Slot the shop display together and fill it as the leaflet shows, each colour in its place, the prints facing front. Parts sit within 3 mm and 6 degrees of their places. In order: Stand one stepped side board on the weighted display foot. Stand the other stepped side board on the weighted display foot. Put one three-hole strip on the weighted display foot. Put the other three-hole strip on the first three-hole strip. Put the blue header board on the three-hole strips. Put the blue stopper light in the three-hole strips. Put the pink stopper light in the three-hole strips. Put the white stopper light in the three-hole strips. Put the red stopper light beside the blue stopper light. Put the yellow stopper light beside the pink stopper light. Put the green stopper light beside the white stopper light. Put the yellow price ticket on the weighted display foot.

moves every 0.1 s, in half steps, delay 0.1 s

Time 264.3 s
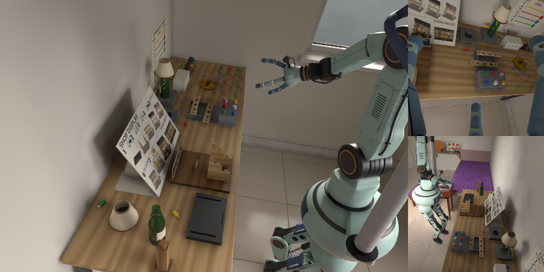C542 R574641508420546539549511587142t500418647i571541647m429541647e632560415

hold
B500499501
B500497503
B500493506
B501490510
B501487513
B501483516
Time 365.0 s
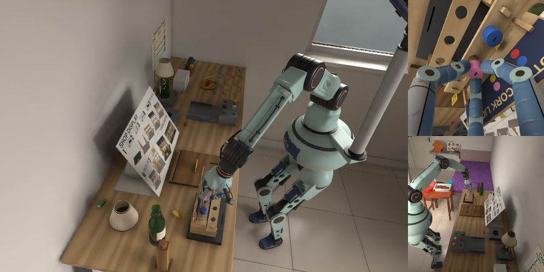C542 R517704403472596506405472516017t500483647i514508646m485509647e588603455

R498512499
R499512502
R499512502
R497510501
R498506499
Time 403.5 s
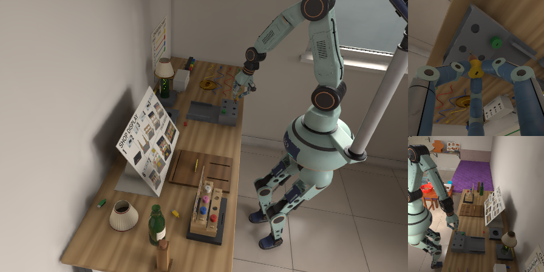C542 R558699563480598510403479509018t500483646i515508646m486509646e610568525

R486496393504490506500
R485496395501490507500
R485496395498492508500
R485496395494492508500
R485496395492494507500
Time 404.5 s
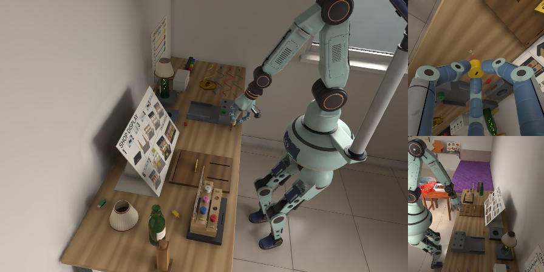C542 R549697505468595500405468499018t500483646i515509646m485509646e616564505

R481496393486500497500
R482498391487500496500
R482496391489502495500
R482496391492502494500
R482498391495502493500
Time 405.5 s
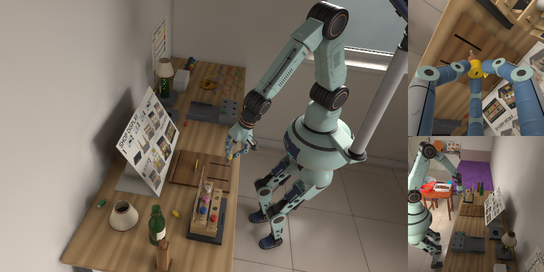C542 R540695446475597491403476507018t500483646i515509646m485509646e606571487

R483500394506504501500
R482504395505506503500
R481506397507506504500
R482508400506508505500t500510496i488492493m513492493
R482510404505510509500
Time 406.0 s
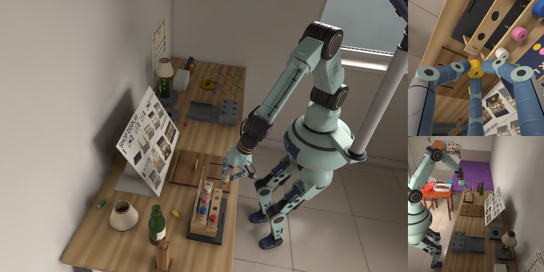C542 R535696417474597500404475511018t500483646i515509646m485508646e599582469

R480518423505510509500
R479526447504508506500
R481526471
R487518485
R494508495499500502500
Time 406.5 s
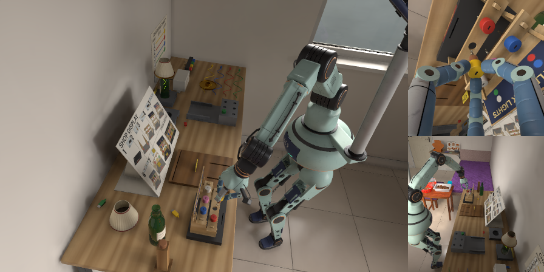C542 R530701402470595505406470517018t500483646i515508646m485508646e595595455

hold
R500500500
hold
hold
R500504500498500499500
R499508502497500496500
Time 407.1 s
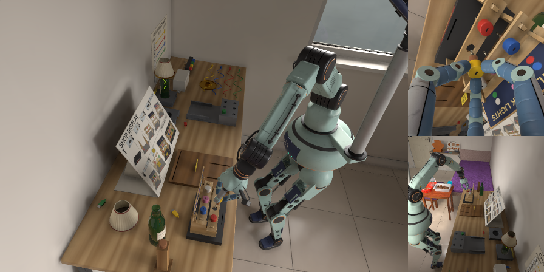C542 R529702401469595505406469517018t500483646i515508646m485508646e595596455

R499510502
R497510501
R497512501
R498512499
R498510499
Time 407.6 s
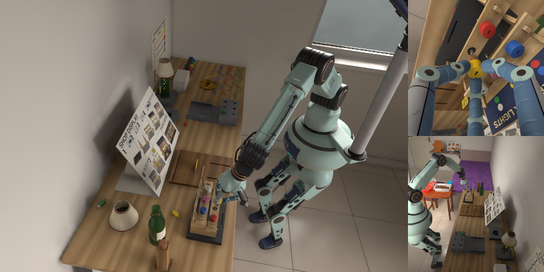C542 R529705401471596504406471517018t500483646i515508646m485508646e594597455

R497510501
R499510502
R499510502
R498510499
R498510499
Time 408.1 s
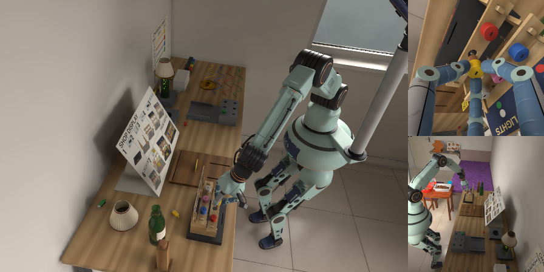C542 R528708402471596504406471517018t500483646i515508646m485508646e593599454

R498510499
R497510501
R497510501
R500510500
R500510500
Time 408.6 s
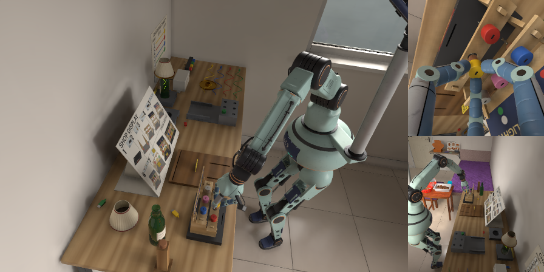C542 R528710402471596504406471517018t500483646i515508646m485508646e592600453

R500512500i488494494m512491493
R497510501
R497510501
R498510499
R498510499
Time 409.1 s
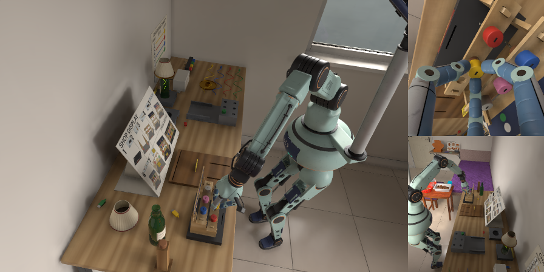C542 R528713402471596504406471517018t500483646i515508646m485508646e591602452

R500510500
R499510502
R499508502
R500506500
hold
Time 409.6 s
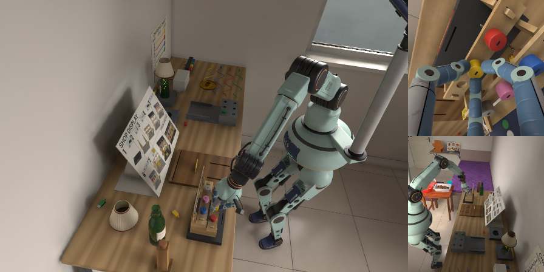C542 R527716402471596504406471517018t500483646i515508646m485508646e590603452

hold
hold
Rt500508497i492494496m509494495
Rt500502499i498498499m503498499
Rt500499500i501501500m499501500
Rt500497500i503502500m497501500
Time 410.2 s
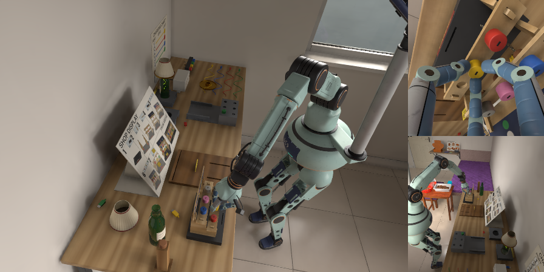C542 R527716402471596504406471517019t500482647i515509646m484508646e590604452

Rt500494500i504503500m495502500
Rt500493500i506503500m495503500
Rt500496500i504502501
hold
Rm500501500
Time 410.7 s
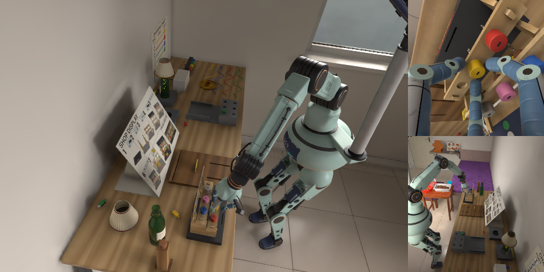C542 R527716402471596504406471517033t500475647i521513647m479512647e590604452

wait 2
R500486500
R503468499
R515456505
R528454516499498497500
R535462542495494496500
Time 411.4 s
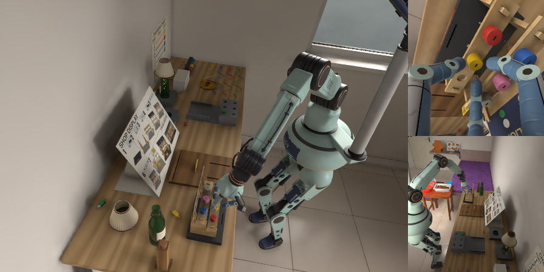C542 R530709402471596503406471517033t500475647i521513647m479512647e594597455

R537476570490490493500t500501499i498499499m501499499
R526488593483490494500t500501500i499499500m501499500
R511498604481494497500
R505502607481498502500
R505504607484498505500
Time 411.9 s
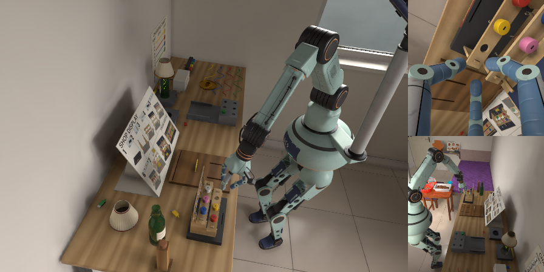C542 R536704421474596491404475513031t500476647i521512647m480512646e597583470

R505502607487500509500
R505502607489500513500
R503504606495500515500
R503504606499502515500
R505502607502502514500
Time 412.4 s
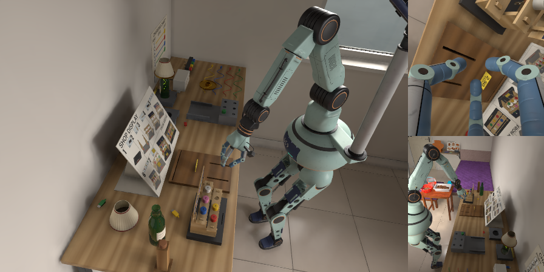C542 R538705450464591479407467516031t500476647i521512647m480512647e600575486

R503502606504502515500
R501502607510502516500
R503502606516502512500
R504502605522502511500
R503502604525502508500
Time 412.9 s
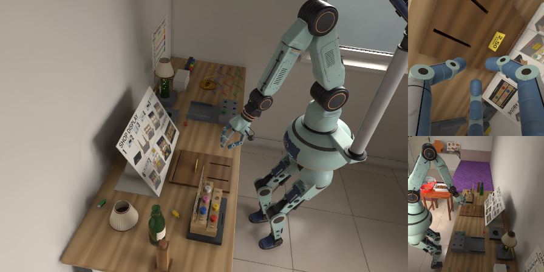C542 R539706480452586485413454514031t500476647i521512647m480512647e601572497

R504502605526502502500
R503504602526502497500
R503504604525504494500
R502504606522506491500
R502504606517508488500
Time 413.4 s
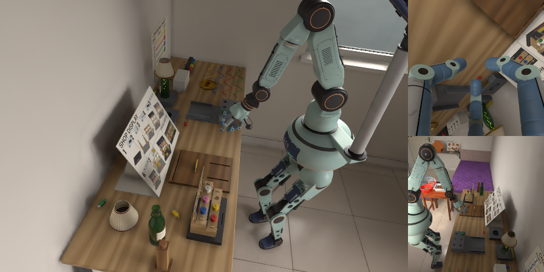C542 R540707509450587505413450505031t500476647i521512647m480512647e601571504

R503504606512510486500
R503504604505510485500
R501506603502510483500
R503510602497512483500
R505516598493512483500
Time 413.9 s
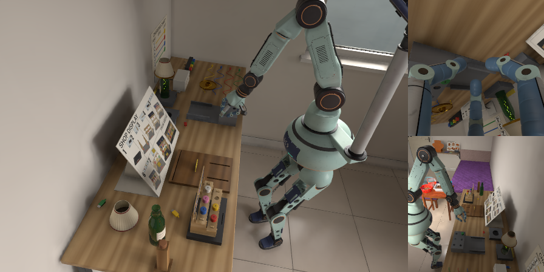C542 R541707538463592516408462508031t500476647i521512647m480512647e600572515

R509522591489510481500
R511526581486506482500
R509520558486502487500
R505512536487498491500
R501504516491496496500
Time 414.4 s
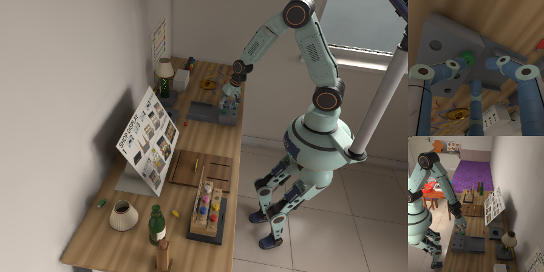C542 R544712560479597508404478518031t500476647i521512647m480512647e595578529

hold
hold
hold
R501514498
R502530496
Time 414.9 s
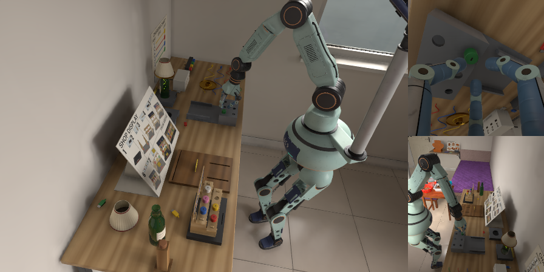C542 R544713562481598503403480517031t500476647i521512647m480512647e594579531

R501534498
R500530500
R500522500
R500512500
hold
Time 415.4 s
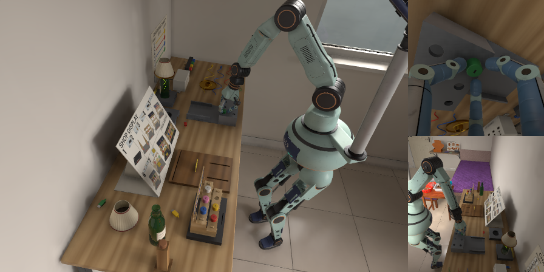C542 R544721562481598503403480517031t500476647i521512647m480512647e590583534

hold
hold
Rt500505500i495497500m504498500
hold
Rt500505500i495497500m504498500
Rt500501500i495497500m504497500
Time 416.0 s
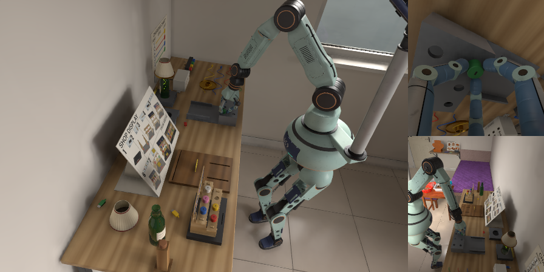C542 R544721561480598503403480517023t500480647i517509647m483510647e589584534

Ri495497500m504497500
Rt500502499i498499499m501499499
Rt500507497i494497496m506497497
Rt500511495i489494493m511495494
Rt500513495i486492492m514493493
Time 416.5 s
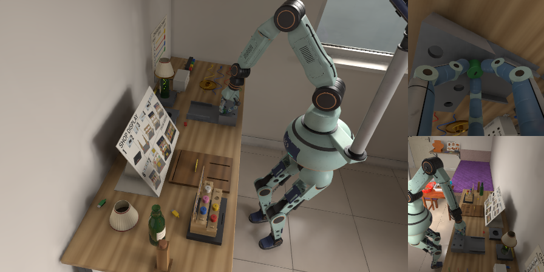C542 R544721561481598503403480517019t500481647i514508647m484509647e589584534

hold
Rt500511495m513492493
hold
hold
R498488499
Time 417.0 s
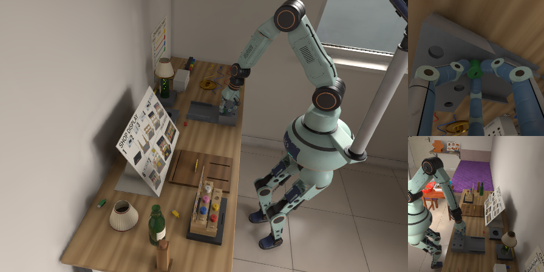C542 R544721561481598503403480517018t500482646i514508646m485509646e589584534

R498472499
R500458500
R500448500
R500442500
R499440497
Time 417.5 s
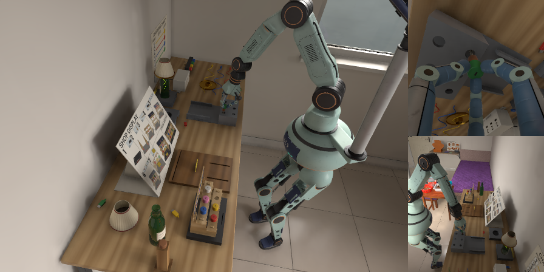C542 R544711561480598504403480517018t500482646i514508646m485509646e595579531

R498444481502502501500
R497454461505500503500
R499474430507496504500
R498488405506492505500
R496494395504490506500
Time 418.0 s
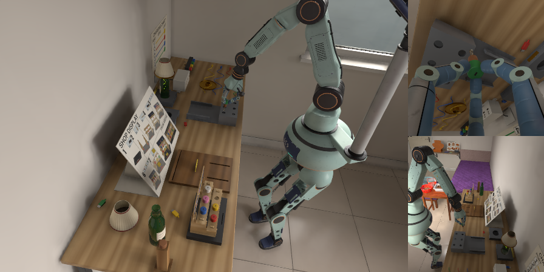C542 R544699550478597507404477514018t500482646i514508646m485509646e604571521

R495496397501492507500
R496498395500492509500
R497496396497492510500
R497496398494494508500
R496496395490496506500
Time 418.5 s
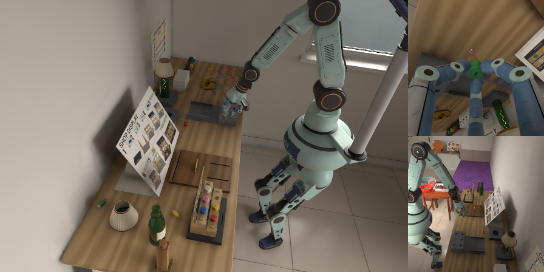C542 R542698521470595506405469507018t500482646i514508646m485509646e609567510

R494498394488498505500
R495496393488498505500
R496496391487500503500
R495496393487500500500
R495498393487502496500
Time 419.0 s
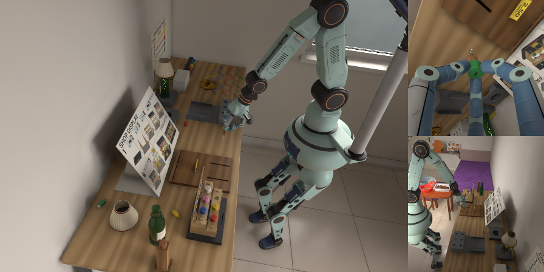C542 R540697492466594497406466509018t500482646i514508646m485509646e610567502

R495498393487502494500
R493498392492502494500
R493496392495502493500
R495496393496502494500
R496498395501502494500
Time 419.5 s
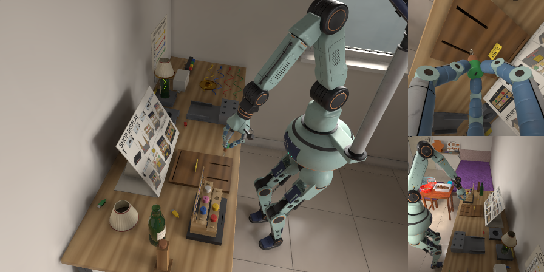C542 R539696463471595491405472513018t500482646i514508646m485509646e607569493

R495498393503502495500
R493498392505502498500
R493500396507502499500
R491502395508504502500
R487506400509506504500
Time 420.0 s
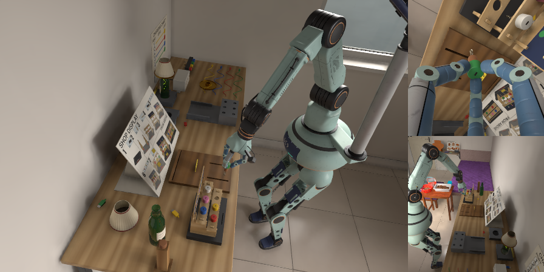C542 R537696434473596497404474514018t500482646i514508646m485509646e603575479

R483512407509506504500
R481522426506506505500
R479528452505506504500
R483524471
R487518485
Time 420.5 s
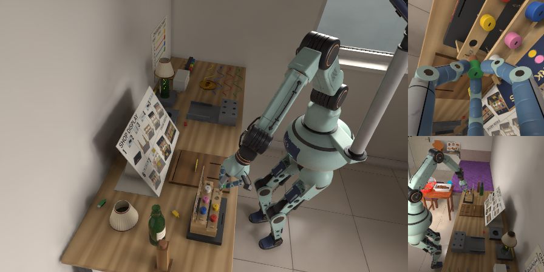C542 R532701414470595505406470518018t500482646i514508646m485509646e597587463

R494510495499500502500
hold
hold
hold
R499502502
R498506499504500502500i488492493m514492492
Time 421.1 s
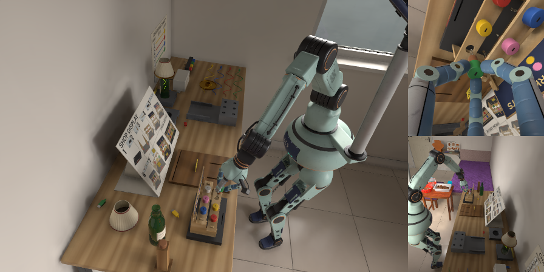C542 R531702413470595505407469518018t500482646i514508646m485509646e596590461

R498510499505500503500
R500512500
R500512500
R497510501
R497510501
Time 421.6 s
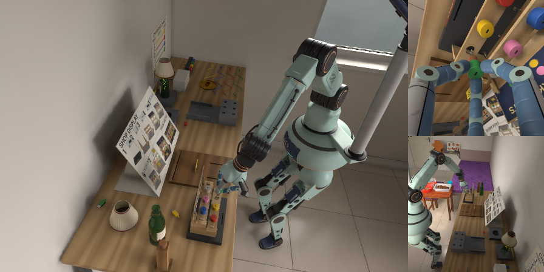C542 R530705413468595507407468517018t500482646i514507646m486509646e595592459

R498512499
R498512499
R497510501
R499510502
R500512500
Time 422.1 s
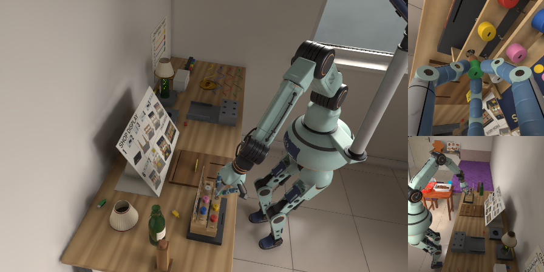C542 R530708413469595507407468517018t500482646i514507646m486509646e594593458

R498512499i487493493m512491492
R497510501
R497510501
R499512502
R500512500
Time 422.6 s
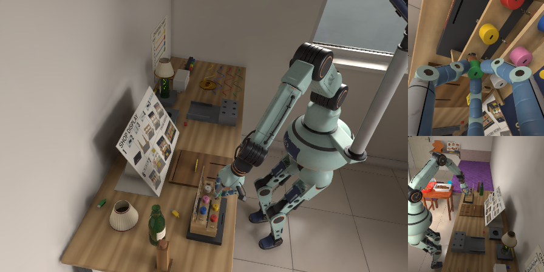C542 R529711413468595507407468517018t500482646i514508646m485508645e593595458

R500512500
R500498500
Rm511492495
hold
hold
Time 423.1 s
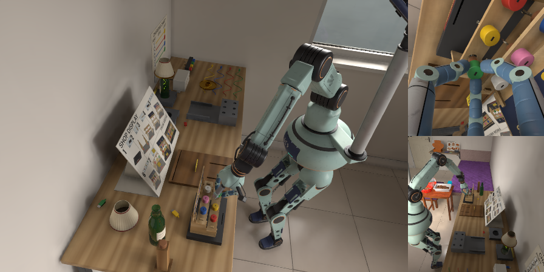C542 R529712413468595507407468517018t500482646i514507646m485508645e593595457

R500500500
hold
R500496500
R500490500
R500484500501502498500
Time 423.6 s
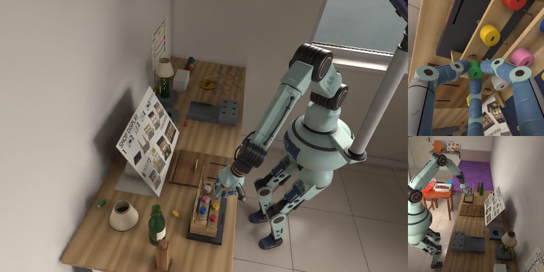C542 R529711413468595507407468517018t500482646i514508646m485508646e593595458

R503480499
R503482499
R502486501
R500492500
hold
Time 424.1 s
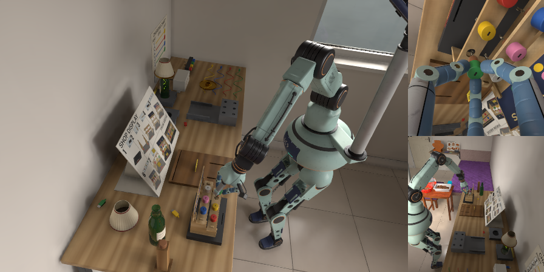C542 R530707413469595508407468518018t500482646i514508646m485508646e594593459

hold
hold
R500502500
R499506502499500497500
R497510501497498496500
R497510501495498496500i488493494m513492493
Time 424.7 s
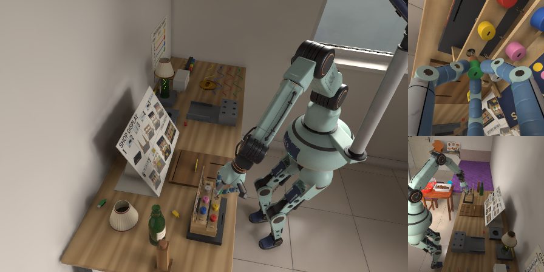C542 R530707413470595508407469518018t500482646i514508646m485508646e594593459

R499510502495500496500
R500510500497500496500
R500510500
R500510500
R499512502
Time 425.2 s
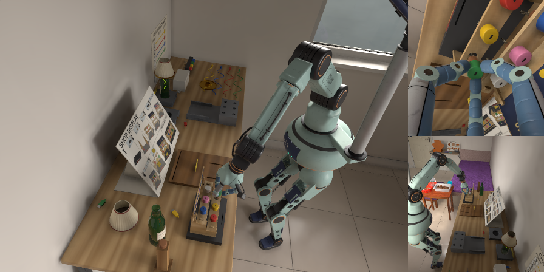C542 R529710413473596505406473518018t500482646i514508646m485508646e592595459

R497512501
R498510499
R500510500
R499510502
R497510501
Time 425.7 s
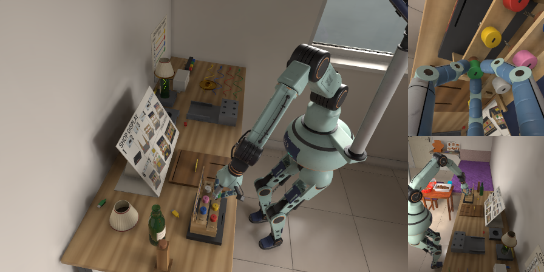C542 R529713413473596505406473518018t500482646i514508646m485508646e591596458

R498510499
R500512500
R500510500
R499508502
hold
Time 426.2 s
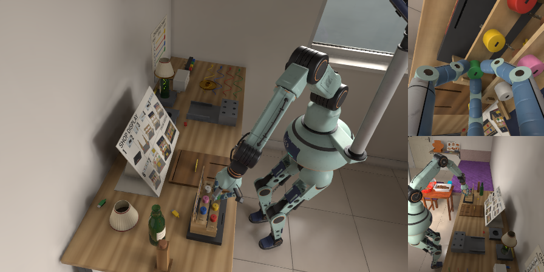C542 R529716413473596505406473518018t500482646i514508646m485508646e590598457

R500502500
hold
hold
Rt500509496i490494495m510494495
Rt500503498i496498498m504498498
Rt500499500i501500500m499500500
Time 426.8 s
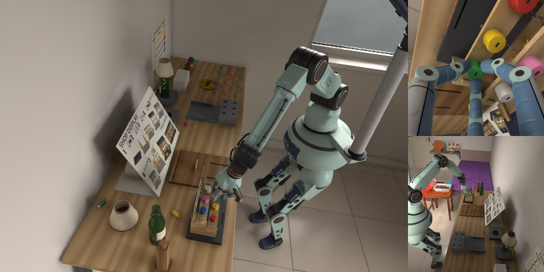C542 R529716413473596505406473518018t500482646i514508646m485508646e590598457

Rt500497500i502501500m497501500
Rt500495500i504502500m496502500
Rt500494500i506504500m495503500
Rt500496500
Ri503502500
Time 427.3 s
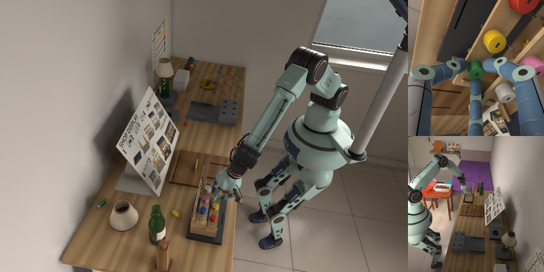C542 R529717413473596505406473518027t500477646i518510647m481511646e590598457

hold
Rm499501501
hold
Rm499501501
hold
R500498500
R500488500
R502474501m500501500
R513460504
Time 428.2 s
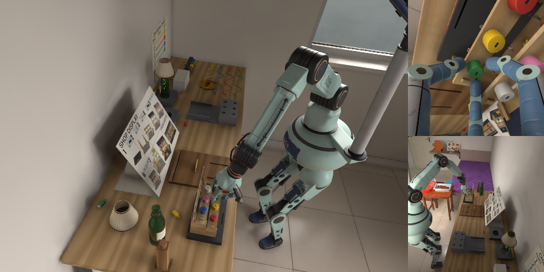C542 R529715413473596505406472518033t500475646i521512647m478512647e590598458

R525452512
R536460536500498496500
R542474559503498490500t500504500i496498500m504497500
R532490580506500487500m505497500
R512504593507502486500t500504500i496498500
